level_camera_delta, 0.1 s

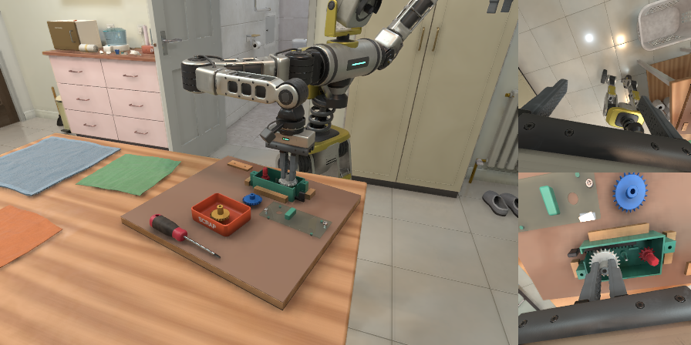R 73 396 729, 0 100 1, -87 0 49, 13. L 702 25 1059, 0 100 0, -76 0 -65, 110. Base. Camera 1400, 0 47 88, 100 0 0

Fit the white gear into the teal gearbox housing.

R500514500500500500496 L500500500 B500500500
